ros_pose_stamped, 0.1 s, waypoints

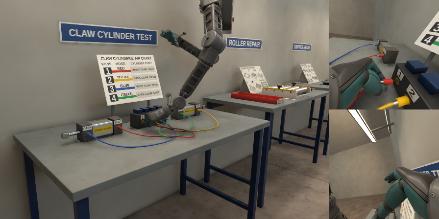R 299 118 519, -34 85 -41, 60 53 60, 96, tips 15 -12 123, 21 106 124, 4 106 125, -13 107 122. L 328 548 35, 57 -37 -73, -54 -84 1, 0, tips 13 -41 122, 17 -52 124, 7 -45 63, -10 -43 55. Base. Camera -112 1824 413, 25 -94 -21, -97 -26 1
right_pose: {position: {x: 0.2990, y: 0.1180, z: 0.5194}, orientation: {x: -0.197, y: -0.817, z: -0.442, w: 0.313}}
right_gripper: {position: 0.0960}
right_thumb: {thumb_x: 0.0150, thumb_y: -0.0121, thumb_z: 0.1231}
right_index: {index_x: 0.0211, index_y: 0.1057, index_z: 0.1242}
right_middle: {middle_x: 0.0040, middle_y: 0.1064, middle_z: 0.1253}
right_ring: {ring_x: -0.0125, ring_y: 0.1067, ring_z: 0.1216}
left_pose: {position: {x: 0.3276, y: 0.5483, z: 0.0350}, orientation: {x: 0.893, y: -0.261, z: 0.351, w: 0.106}}
left_gripper: {position: 0.0000}
left_thumb: {thumb_x: 0.0129, thumb_y: -0.0412, thumb_z: 0.1222}
left_index: {index_x: 0.0167, index_y: -0.0515, index_z: 0.1243}
left_middle: {middle_x: 0.0066, middle_y: -0.0449, middle_z: 0.0627}
left_ring: {ring_x: -0.0099, ring_y: -0.0432, ring_z: 0.0548}
base: {forward: 0.0000, left: 0.0000, turn_left: 0.000}

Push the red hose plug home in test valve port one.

right_pose: {position: {x: 0.2999, y: 0.1176, z: 0.5192}, orientation: {x: -0.197, y: -0.817, z: -0.442, w: 0.313}}
right_thumb: {thumb_x: 0.0149, thumb_y: -0.0120, thumb_z: 0.1231}
right_index: {index_x: 0.0211, index_y: 0.1056, index_z: 0.1243}
right_middle: {middle_x: 0.0039, middle_y: 0.1063, middle_z: 0.1253}
right_ring: {ring_x: -0.0126, ring_y: 0.1067, ring_z: 0.1216}
left_pose: {position: {x: 0.3344, y: 0.5428, z: 0.0400}, orientation: {x: 0.891, y: -0.260, z: 0.356, w: 0.107}}
left_thumb: {thumb_x: 0.0191, thumb_y: -0.0679, thumb_z: 0.1087}
left_index: {index_x: 0.0225, index_y: -0.0228, index_z: 0.1077}
left_middle: {middle_x: 0.0066, middle_y: -0.0448, middle_z: 0.0629}
left_ring: {ring_x: -0.0099, ring_y: -0.0426, ring_z: 0.0554}
base: {forward: 0.0000, left: 0.0000, turn_left: -0.001}
